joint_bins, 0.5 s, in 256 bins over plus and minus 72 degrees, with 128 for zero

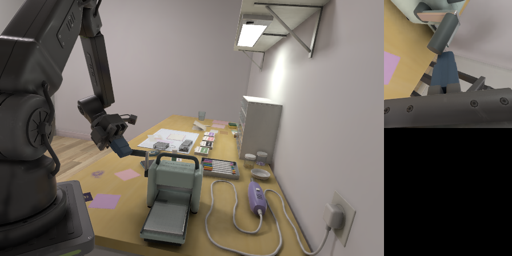R joints -61 36 112 135 -75 62, 223 214 162, 38 -72 -58, 27 -51 81, 0. Camera 48 -364 386, 55 80 -23, 83 -55 10

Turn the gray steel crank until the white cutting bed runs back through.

135 148 94 125 122 115 0
